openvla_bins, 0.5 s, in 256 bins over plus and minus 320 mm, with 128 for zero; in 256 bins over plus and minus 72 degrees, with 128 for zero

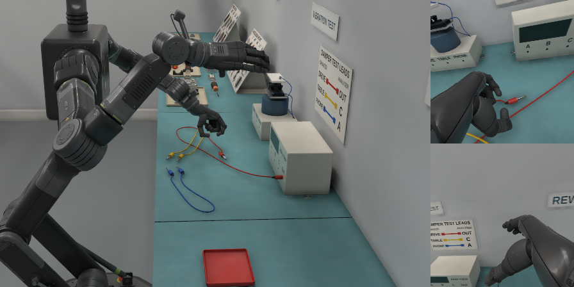R 70 -195 1396, 41 33 85, 90 -27 -33, 96, tips 15 -12 123, 21 106 124, 4 106 125, -13 107 122, -28 104 102. L -7 -21 2072, 14 99 -2, -92 13 -38, 14, tips 17 -26 107, 18 -68 108, 6 -44 74, -10 -40 66, -21 -39 59. Base. Camera 823, 2 -93 -37

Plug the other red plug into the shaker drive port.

128 129 127 128 128 128 255 128 128 128 128 128 128 128 128 128 128 128 128 128 128 128 128 128 127 128 128 128 39 128 128 128 128 128 128 128 128 128 128 128 128 128 128 128 128 128 128
